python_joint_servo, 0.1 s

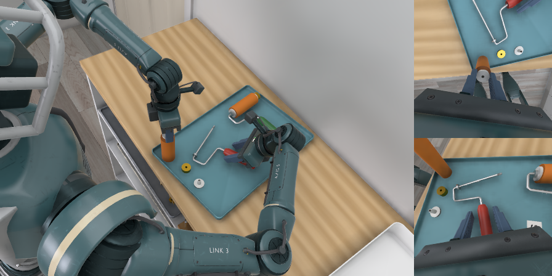R joints 52 39 -55 74 -81 81 -78, 507 -164 30, -13 63 -77, 98 19 0, 44. L joints 103 9 -107 101 -79 74 53, 385 -28 120, 1 0 -100, -57 -82 0, 27. Torso joints 416. Base. Camera -28 -450 908, 48 34 -81, 64 -76 6
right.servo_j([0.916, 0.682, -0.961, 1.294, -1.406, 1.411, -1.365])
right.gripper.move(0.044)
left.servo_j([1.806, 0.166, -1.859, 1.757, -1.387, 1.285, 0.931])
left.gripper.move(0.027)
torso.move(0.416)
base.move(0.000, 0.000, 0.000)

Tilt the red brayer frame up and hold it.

right.servo_j([0.907, 0.676, -0.964, 1.282, -1.411, 1.402, -1.378])
left.servo_j([1.796, 0.163, -1.868, 1.756, -1.400, 1.275, 0.935])
left.gripper.move(0.018)
